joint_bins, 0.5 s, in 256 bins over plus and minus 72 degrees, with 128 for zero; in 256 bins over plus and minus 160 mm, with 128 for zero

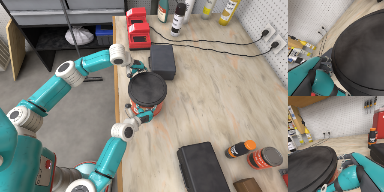R joints 95 -8 -88 54 -132 31 -62, 470 192 145, 14 88 -45, 99 -15 0, 46, tips 11 -6 82, 11 70 82, 4 29 49, -7 26 44, -14 26 39. L joints 104 55 -74 59 70 -77 23, 455 345 152, 3 -5 -100, -94 -34 -1, 47, tips 11 8 80, 10 -71 80, 4 -28 49, -6 -27 43, -14 -26 39. Torso joints 356. Camera 397 -106 714, 10 52 -85, 99 -12 4

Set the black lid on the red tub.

128 136 129 140 124 131 133 171 124 125 127 127 131 127 128 128 128 128 128 128 128 128 128 128 130 129 127 129 128 124 169 125 128 128 126 126 128 128 128 128 128 128 128 128 128 128 128
